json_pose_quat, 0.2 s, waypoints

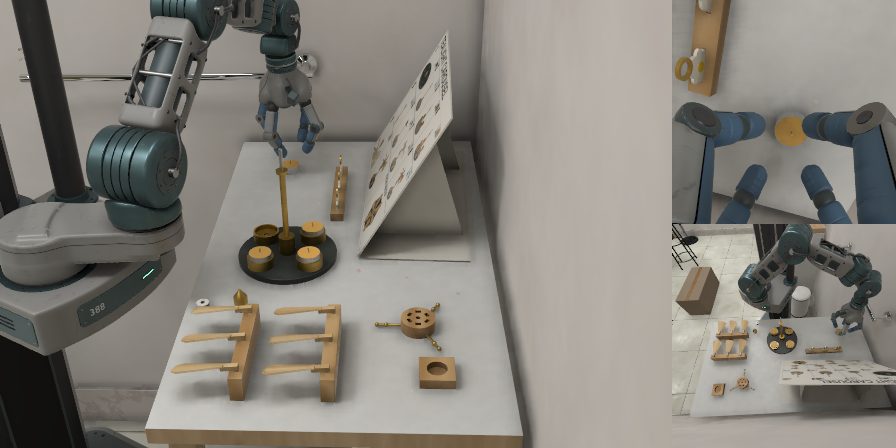R 139 562 65, 4 4 -100, -100 -1 -4, 52, tips 0 -35 157, 35 0 157, 0 36 158, -36 0 158. Base. Camera 1058 -693 803, -47 72 -52, 85 53 -3
{"arm": {"position": [0.139, 0.562, 0.065], "rotation": [0.029, -0.710, 0.704, 0.001], "gripper": 0.052, "thumb": [0.000, -0.035, 0.157], "index": [0.035, 0.000, 0.157], "middle": [0.000, 0.036, 0.158], "ring": [-0.036, 0.000, 0.158]}, "base": [0.000, 0.000, 0.000]}

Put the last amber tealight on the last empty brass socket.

{"arm": {"position": [0.135, 0.559, 0.039], "rotation": [0.034, -0.709, 0.704, 0.000], "thumb": [0.000, -0.034, 0.157], "middle": [0.000, 0.037, 0.158]}}
